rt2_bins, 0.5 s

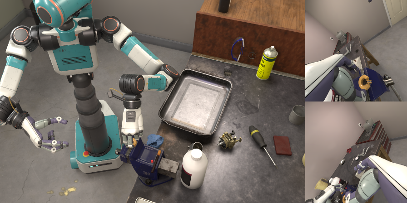R 611 -13 312, -6 97 -24, 96 -1 -29, 65, tips 15 7 122, 24 87 123, 6 86 123, -9 32 79, -18 32 71. L 586 210 184, 3 5 -100, -97 24 -1, 52, tips 15 -9 122, 24 -76 124, 7 -77 123, -8 -28 67, -17 -31 59. Camera 1267 185 1174, -65 11 -75, 17 98 -1

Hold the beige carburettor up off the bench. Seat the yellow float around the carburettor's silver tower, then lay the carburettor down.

0 123 171 110 71 124 127 87 128 130 128 128 128 128 128 128 128 128 128 128 128 128 128 124 192 169 122 131 138 28 128 136 128 128 118 128 128 117 128 127 126 134 128 127 131
